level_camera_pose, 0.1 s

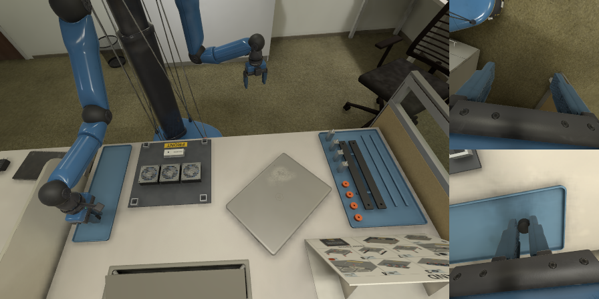R -529 793 252, 0 100 -1, 5 -1 -100, 19. L 117 776 952, 2 100 -1, 97 -2 26, 90. Base. Camera 1598, -5 83 56, 100 6 0
R368698313500600499505499400019 L529694488502600499597498526090 B500500500

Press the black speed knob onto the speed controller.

R375696323500600500505500400000
